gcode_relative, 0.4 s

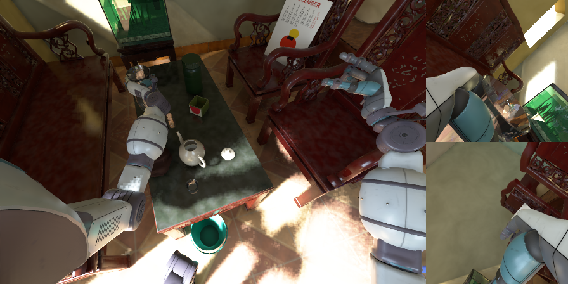R 846 -66 438, 15 99 7, 98 -16 12, 81, tips 22 -13 152, 21 124 154, 9 55 93. L 748 734 179, 83 53 -20, 53 -84 -2, 85, tips 27 -2 152, 27 -108 153, 6 -106 156. Camera 247 33 765, 48 26 -84, 48 -88 0

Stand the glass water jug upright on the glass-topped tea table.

T1 G91 G1 X0.0 Y0.0 Z0.0 A0.0 B0.0 C0.0 S55.9
T1 M100 (thumb) 0.3 14.1 0.3
T1 M100 (index) 0.1 -14.2 -0.2
T2 G91 G1 X0.0 Y0.0 Z0.0 A0.0 B0.0 C0.0 S86.4
T2 M100 (thumb) -1.0 12.9 -0.5
T2 M100 (index) 0.1 -6.5 -0.5
T2 M100 (middle) 0.0 -9.2 1.0
